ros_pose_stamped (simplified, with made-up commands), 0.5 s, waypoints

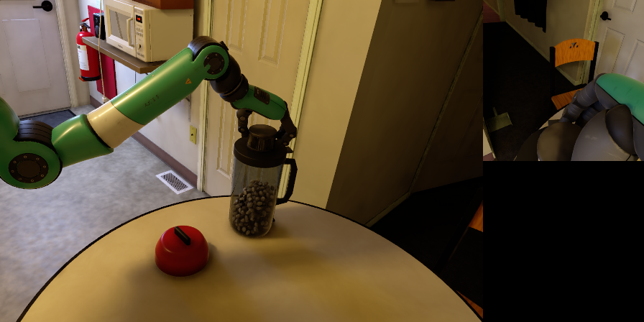R 777 -239 1044, 34 26 -90, 62 -79 1, 64, tips 23 15 153, 31 98 154, 7 99 154. Camera 147 -730 1423, 65 57 -50, 70 -71 9
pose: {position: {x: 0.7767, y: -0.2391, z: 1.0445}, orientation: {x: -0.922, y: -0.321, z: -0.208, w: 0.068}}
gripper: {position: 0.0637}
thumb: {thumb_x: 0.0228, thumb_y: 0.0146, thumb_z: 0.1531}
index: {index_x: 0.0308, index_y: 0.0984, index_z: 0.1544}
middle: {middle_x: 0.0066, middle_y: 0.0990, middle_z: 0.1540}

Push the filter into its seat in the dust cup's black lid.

pose: {position: {x: 0.7734, y: -0.2375, z: 1.0219}, orientation: {x: -0.923, y: -0.320, z: -0.203, w: 0.070}}
gripper: {position: 0.0485}
thumb: {thumb_x: 0.0233, thumb_y: 0.0505, thumb_z: 0.1461}
index: {index_x: 0.0295, index_y: 0.0759, index_z: 0.1504}
middle: {middle_x: 0.0064, middle_y: 0.0861, middle_z: 0.1515}
